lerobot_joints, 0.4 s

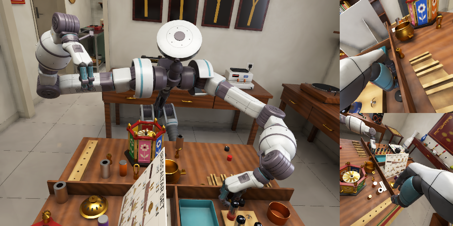R joints 8 80 83 124 108 -103 13, 422 -477 1154, 0 0 -100, 94 34 0, 24, tips 21 35 153, 30 80 155, 6 81 154. L joints 112 34 -76 77 111 -77 -58, 802 75 774, -10 2 -99, 15 99 0, 9, tips 21 -43 154, 30 -74 154, 6 -72 152. Torso joints 269. Base. Camera 1333 -402 1475, -85 29 -44, 28 96 8
{"right_j1.pos": 8.2, "right_j2.pos": 80.4, "right_j3.pos": 83.3, "right_j4.pos": 124.5, "right_j5.pos": 108.2, "right_j6.pos": -102.6, "right_j7.pos": 13.2, "right_grip.pos": 21, "right_thumb_x.pos": 21.1, "right_thumb_y.pos": 35.3, "right_thumb_z.pos": 153.2, "right_index_x.pos": 30.3, "right_index_y.pos": 79.7, "right_index_z.pos": 154.6, "right_middle_x.pos": 6.2, "right_middle_y.pos": 80.5, "right_middle_z.pos": 154.0, "left_j1.pos": 112.2, "left_j2.pos": 33.6, "left_j3.pos": -76.0, "left_j4.pos": 76.6, "left_j5.pos": 111.2, "left_j6.pos": -77.5, "left_j7.pos": -58.3, "left_grip.pos": 8, "left_thumb_x.pos": 21.3, "left_thumb_y.pos": -43.4, "left_thumb_z.pos": 153.6, "left_index_x.pos": 30.2, "left_index_y.pos": -73.8, "left_index_z.pos": 154.1, "left_middle_x.pos": 5.5, "left_middle_y.pos": -72.2, "left_middle_z.pos": 152.4, "t1.pos": 268.8, "forward.pos": 0.0, "left.pos": 0.0, "turn_left.pos": 0.0}

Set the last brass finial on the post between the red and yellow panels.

{"right_j1.pos": 8.2, "right_j2.pos": 80.3, "right_j3.pos": 83.3, "right_j4.pos": 124.5, "right_j5.pos": 108.3, "right_j6.pos": -102.7, "right_j7.pos": 13.2, "right_grip.pos": 21, "right_thumb_x.pos": 21.8, "right_thumb_y.pos": 34.8, "right_thumb_z.pos": 152.9, "right_index_x.pos": 30.2, "right_index_y.pos": 79.5, "right_index_z.pos": 154.4, "right_middle_x.pos": 6.2, "right_middle_y.pos": 80.7, "right_middle_z.pos": 154.1, "left_j1.pos": 114.8, "left_j2.pos": 33.9, "left_j3.pos": -76.1, "left_j4.pos": 77.5, "left_j5.pos": 112.8, "left_j6.pos": -78.9, "left_j7.pos": -56.8, "left_grip.pos": 0, "left_thumb_x.pos": 21.4, "left_thumb_y.pos": -49.8, "left_thumb_z.pos": 152.1, "left_index_x.pos": 30.2, "left_index_y.pos": -70.4, "left_index_z.pos": 152.9, "left_middle_x.pos": 5.8, "left_middle_y.pos": -70.0, "left_middle_z.pos": 151.1, "t1.pos": 268.8, "forward.pos": 0.0, "left.pos": 0.0, "turn_left.pos": 0.0}
